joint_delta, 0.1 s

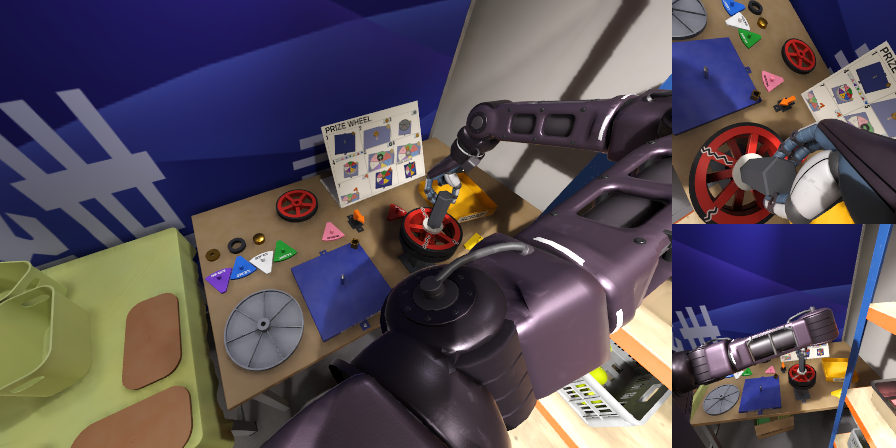R joints 53 120 -79 98 111 -54 -26, 196 -559 276, -40 -2 -91, 91 0 -40, 26, tips 10 20 104, 22 60 105, 5 56 103, -8 36 47, -18 35 43. Torso joints 763. Base. Head -48 50. Camera 99 -62 700, 43 -48 -77, -74 -67 0

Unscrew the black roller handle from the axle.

R545470497474532407183484t505541479i494475490m500485495r500499500l500500500 B500500500
